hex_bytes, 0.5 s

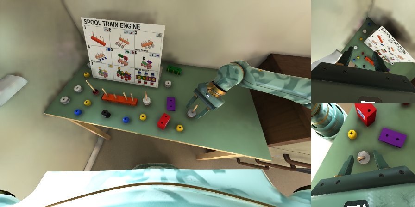R 176 437 218, -43 87 -25, -51 0 86, 57. L -437 -4 438, -6 95 30, 96 -3 28, 58. Base. Camera 489, 0 86 51, 100 0 0

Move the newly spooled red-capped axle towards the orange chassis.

8A97F46E3804802806B90800800800800800800790800800800
